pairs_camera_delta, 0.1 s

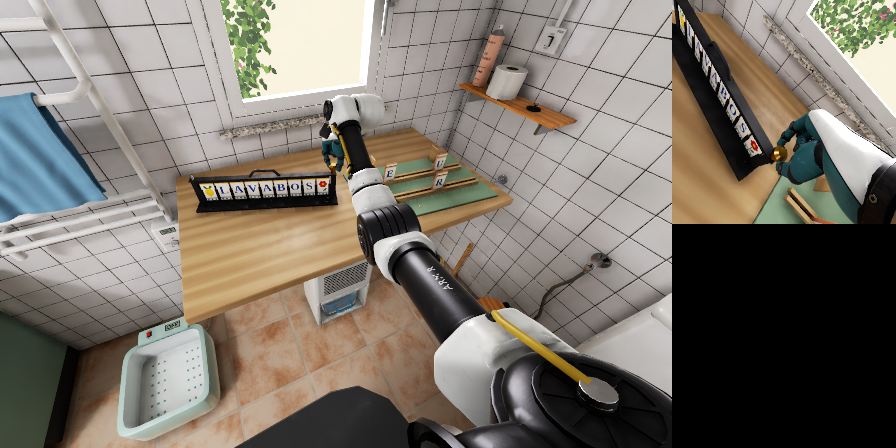R -8 -179 795, -2 70 72, -59 -59 55, 9, tips 8 29 124, 20 62 125, 7 45 69, -10 41 62, -22 41 56. Base. Camera 570, 2 -70 -72

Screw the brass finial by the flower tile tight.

position x=+0 y=+0 z=-1 rotation rx=+0.0 ry=+0.1 rz=+0.0 grip=-9 thumb thumb_x=+10 thumb_y=+12 thumb_z=-3 index index_x=-3 index_y=-9 index_z=-3 middle middle_x=+0 middle_y=+0 middle_z=+0 ring ring_x=+0 ring_y=+0 ring_z=+0 little little_x=+0 little_y=+0 little_z=+0 | base forward=+0 left=+0 turn_left=+0.0
